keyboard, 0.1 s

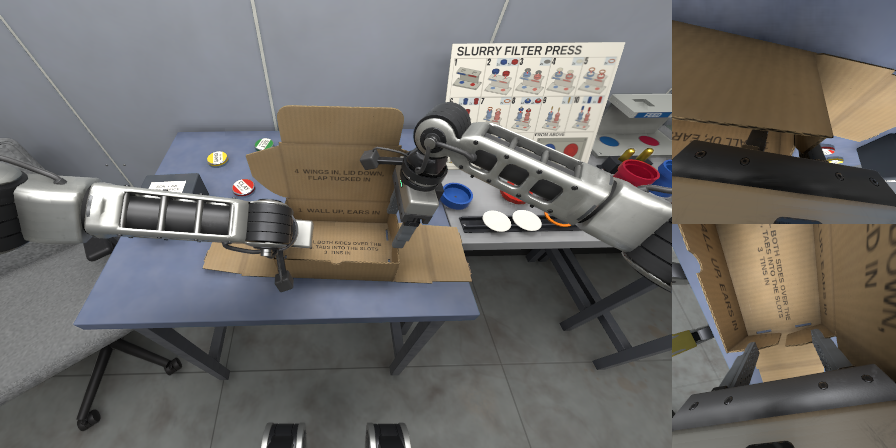R 116 434 340, -14 99 -1, 0 1 100, 74. L -100 490 349, -3 86 51, -100 -7 5, 34. Base. Head 0 52. Camera 518, 0 79 62, 100 0 0

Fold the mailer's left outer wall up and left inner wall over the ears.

L> a3 x18
